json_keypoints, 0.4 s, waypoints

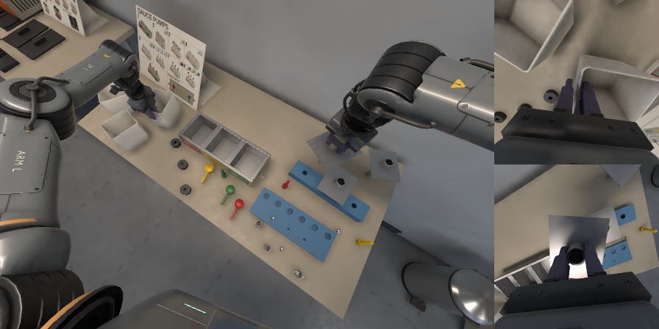R 533 -143 305, 15 -8 -99, -50 -87 0, 31. L 556 565 104, 0 0 -100, 100 3 0, 18. Base. Head 19 69. Camera 213 18 784, 34 12 -93, 32 -95 0
{"right": {"points": [514.6, -132.9, 422.7, 545.3, -121.0, 304.6, 519.9, -164.7, 304.4]}, "left": {"points": [555.7, 565.2, 223.7, 574.5, 565.6, 103.7, 536.8, 564.6, 103.7]}, "base": [0.0, 0.0, 0.000], "head": [0.330, 1.198]}

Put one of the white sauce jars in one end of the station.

{"right": {"points": [515.2, -132.2, 423.4, 543.3, -124.3, 305.1, 522.1, -160.6, 305.1]}, "left": {"points": [555.9, 565.8, 223.8, 565.6, 565.3, 103.8, 545.6, 564.9, 103.9]}, "head": [0.329, 1.195]}
